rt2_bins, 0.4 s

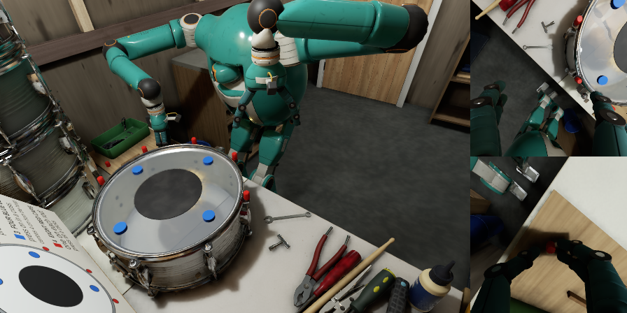R 416 -100 781, -1 1 -100, 75 67 0, 26, tips 0 -22 145, 12 21 146, -12 21 147. L 374 346 1028, 1 1 -100, 68 -73 0, 126, tips 0 75 146, 12 -74 146, -12 -74 146. Base. Camera 825 676 1378, -55 -54 -64, -66 75 -7

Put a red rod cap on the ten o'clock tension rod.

0 127 129 128 128 128 128 225 128 132 128 128 125 128 128 124 128 128 128 128 128 128 128 0 128 128 128 128 128 128 128 128 128 128 128 128
